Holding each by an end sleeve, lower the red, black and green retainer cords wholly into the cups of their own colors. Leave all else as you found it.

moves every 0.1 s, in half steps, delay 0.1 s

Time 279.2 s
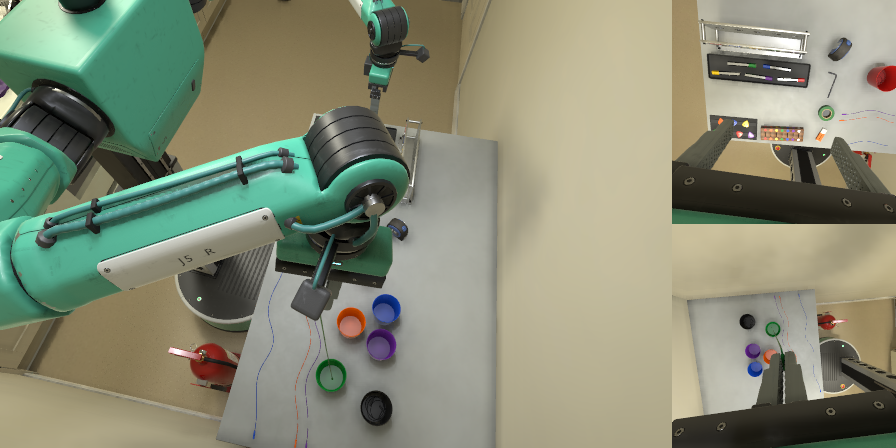C563 R496617279484595475402487514004e414576271 L529693440500600500472500404110e492641526

hold
hold
hold
hold
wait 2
R498518498498500502500
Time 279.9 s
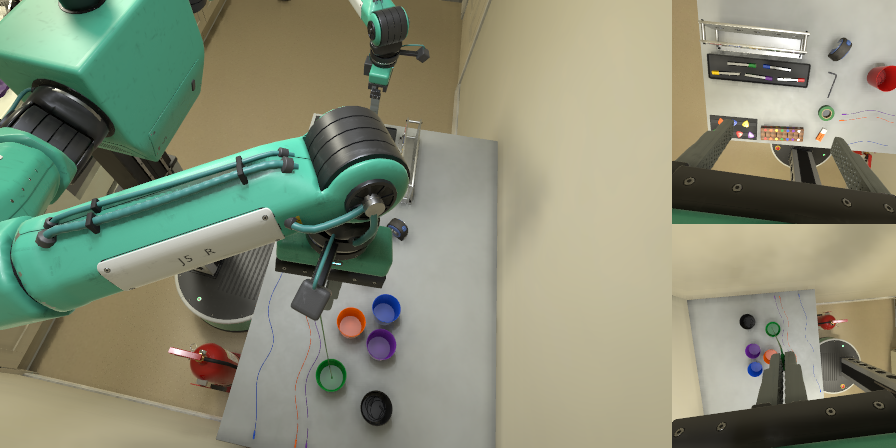C563 R496617279484595475402487514004e414576271 L529693440500600500472500404110e492641526

R499542496499500504500
R501570494501500506500
R503588493501502508500e523530492
R503600491501502508500e525532494
R503602493501500506500e527538494
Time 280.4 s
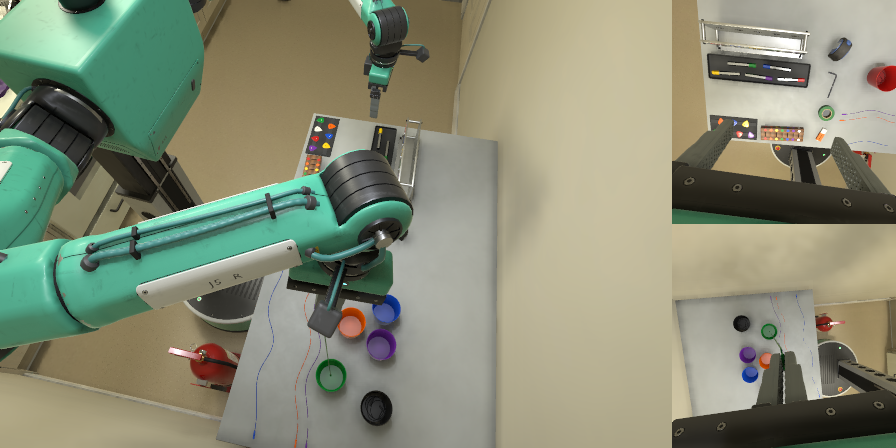C563 R497632278479595475403482514004e417582269 L529693440500600500472500404110e492641526

R501604496501500506500e527542494
R499606496501502506500e530542495
R500604498501502506500e530544497
R498606500503500504500e530544499
R498608500502500502500
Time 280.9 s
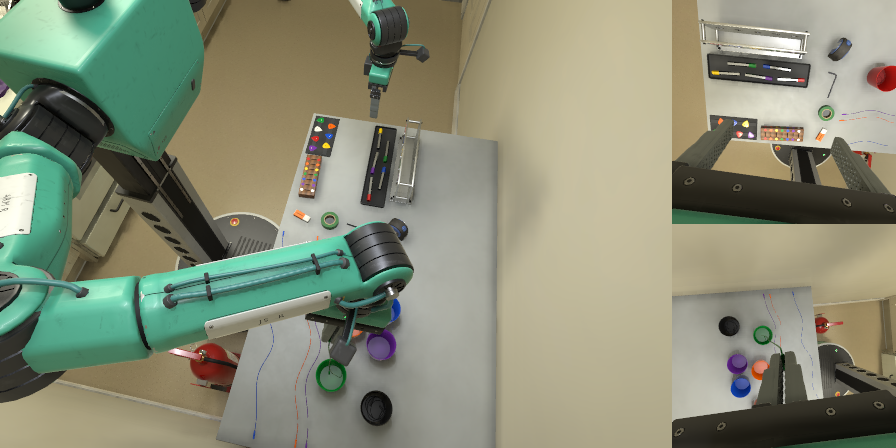C563 R497662276472593476404476515004e423593267 L529693440500600500472500404110e492641526

R498604500502502502500
R498604500504502499500
R500606500506500497500e517572491
R498606500505500495500e515568494
R498606500505500493500
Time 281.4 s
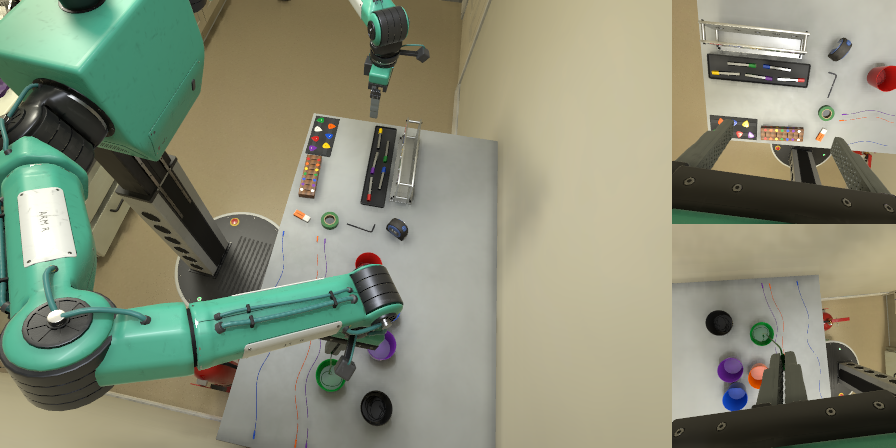C563 R498692276471594480405474515004e428608265 L529693440500600500472500404110e492641526

R498606500507500493500
R498606500507500491500
R500606500506500489500e509552503
R500606502508500487500e511550504
R498604500508500487500e505556503
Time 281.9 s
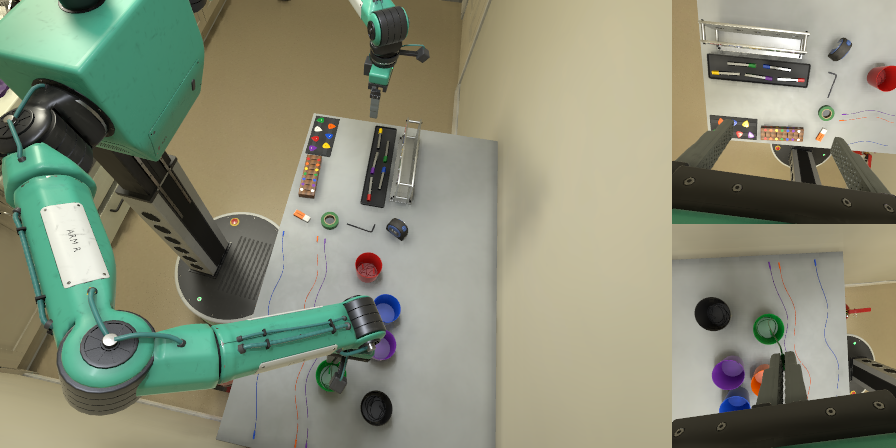C563 R497720276477596485403479514004e430624264 L529693440500600500472500404110e492641526

R498606500508500487500e507560507
R500606500506500487500
R500606500506500489500
R498606498505500491500
R499604496503500491500e519568527
